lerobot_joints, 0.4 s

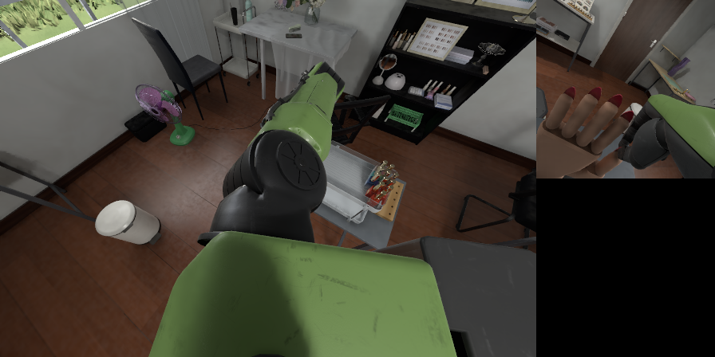R joints -60 71 43 72 39, 111 -625 916, 13 4 -99, 79 60 12, 0, tips 14 42 123, 17 54 125, 6 45 63, -10 43 56. Torso joints 818. Base. Head -82 60. Camera 59 -65 1556, 7 -49 -87, -99 -14 0
{"j1.pos": -59.6, "j2.pos": 71.3, "j3.pos": 42.6, "j4.pos": 71.9, "j5.pos": 39.5, "grip.pos": 0, "thumb_x.pos": 13.6, "thumb_y.pos": 42.3, "thumb_z.pos": 123.4, "index_x.pos": 16.9, "index_y.pos": 53.5, "index_z.pos": 125.4, "middle_x.pos": 6.4, "middle_y.pos": 44.7, "middle_z.pos": 62.8, "ring_x.pos": -9.9, "ring_y.pos": 42.7, "ring_z.pos": 55.5, "t1.pos": 818.3, "forward.pos": 0.0, "left.pos": 0.0, "turn_left.pos": 0.0, "pan.pos": -81.8, "tilt.pos": 60.5}

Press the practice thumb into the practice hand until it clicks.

{"j1.pos": -59.7, "j2.pos": 71.3, "j3.pos": 43.0, "j4.pos": 72.0, "j5.pos": 39.9, "grip.pos": 0, "thumb_x.pos": 17.7, "thumb_y.pos": 63.8, "thumb_z.pos": 113.6, "index_x.pos": 21.1, "index_y.pos": 31.2, "index_z.pos": 114.6, "middle_x.pos": 6.3, "middle_y.pos": 44.7, "middle_z.pos": 62.7, "ring_x.pos": -9.9, "ring_y.pos": 42.4, "ring_z.pos": 55.7, "t1.pos": 821.3, "forward.pos": 0.0, "left.pos": 0.0, "turn_left.pos": 0.0, "pan.pos": -81.6, "tilt.pos": 60.5}
